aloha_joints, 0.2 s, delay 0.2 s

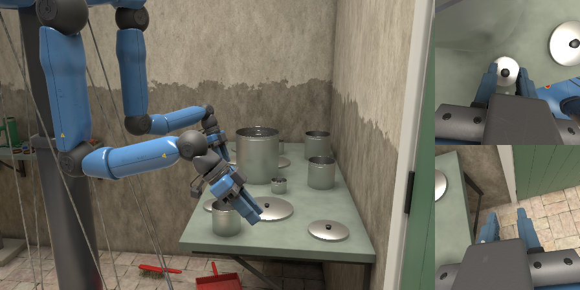R joints 5 -8 113 0 -63 0, 529 -253 171, 67 -6 -74, -8 -100 0, 30. L joints 50 -8 104 23 -89 -75, 355 412 78, 36 -17 -92, -43 -90 0, 30. Torso joints 769. Base. Camera 583 -1070 584, -16 95 -28, 99 16 -3
[0.879, -0.143, 1.809, 0.401, -1.559, -1.312, 0.32, 0.082, -0.143, 1.979, -0.002, -1.103, 0.002, 0.32, 0.769, 0.000, 0.000, 0.000]

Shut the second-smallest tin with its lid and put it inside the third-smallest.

[0.876, -0.133, 1.676, 0.403, -1.445, -1.357, 0.32, 0.082, -0.143, 1.979, -0.002, -1.102, 0.001, 0.32, 0.769, 0.000, 0.000, 0.000]
